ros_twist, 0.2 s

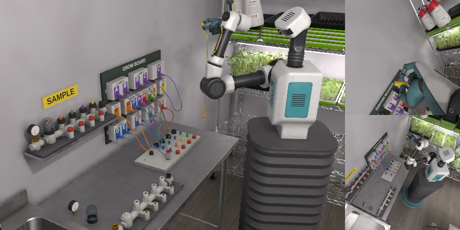R 376 -288 652, 94 -16 -31, -17 -99 0, 0, tips 15 35 107, 25 54 108, 6 45 62, -10 43 55, -22 42 51. Base. Camera 401 1496 975, 6 -91 -40, -100 -7 0

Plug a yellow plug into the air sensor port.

twist: {linear: {x: 0.000, y: 0.000, z: 0.000}, angular: {x: 0.00, y: 0.00, z: 0.00}}
gripper: {position: 0.000}
thumb: {thumb_x: 0.000, thumb_y: 0.000, thumb_z: 0.000}
index: {index_x: 0.000, index_y: 0.000, index_z: 0.000}
middle: {middle_x: 0.000, middle_y: 0.000, middle_z: 0.000}
ring: {ring_x: 0.000, ring_y: 0.000, ring_z: 0.000}
little: {little_x: 0.000, little_y: 0.000, little_z: 0.000}
cmd_vel: {linear: {x: 0.000, y: 0.000}, angular: {z: 0.00}}
